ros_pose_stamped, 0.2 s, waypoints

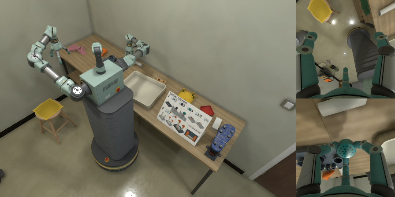R 361 -628 141, -5 6 -100, -73 68 8, 41, tips 0 -28 146, 26 15 146, -24 15 146. L 513 54 425, 0 0 -100, 0 -100 0, 142, tips 0 82 147, 71 -41 147, -71 -41 147. Base. Camera -891 594 1429, 40 -52 -75, -76 -65 5
right_pose: {position: {x: 0.3605, y: -0.6280, z: 0.1415}, orientation: {x: 0.399, y: -0.916, z: -0.036, w: 0.012}}
right_gripper: {position: 0.0415}
right_thumb: {thumb_x: 0.0000, thumb_y: -0.0281, thumb_z: 0.1460}
right_index: {index_x: 0.0256, index_y: 0.0155, index_z: 0.1461}
right_middle: {middle_x: -0.0241, middle_y: 0.0148, middle_z: 0.1457}
left_pose: {position: {x: 0.5125, y: 0.0541, z: 0.4248}, orientation: {x: -1.000, y: 0.000, z: 0.001, w: 0.001}}
left_gripper: {position: 0.1421}
left_thumb: {thumb_x: 0.0000, thumb_y: 0.0820, thumb_z: 0.1466}
left_index: {index_x: 0.0711, index_y: -0.0410, index_z: 0.1465}
left_middle: {middle_x: -0.0711, middle_y: -0.0410, middle_z: 0.1465}
base: {forward: 0.0000, left: 0.0000, turn_left: 0.000}

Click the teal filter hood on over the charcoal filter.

right_pose: {position: {x: 0.4165, y: -0.5970, z: 0.1348}, orientation: {x: 0.415, y: -0.910, z: -0.020, w: 0.007}}
right_gripper: {position: 0.0266}
right_thumb: {thumb_x: 0.0000, thumb_y: 0.0009, thumb_z: 0.1321}
right_index: {index_x: -0.0091, index_y: -0.0078, index_z: 0.1221}
right_middle: {middle_x: 0.0102, middle_y: -0.0047, middle_z: 0.1230}
left_pose: {position: {x: 0.5126, y: 0.0545, z: 0.4249}, orientation: {x: -1.000, y: 0.000, z: 0.000, w: 0.000}}
base: {forward: -0.0001, left: 0.0001, turn_left: 0.000}
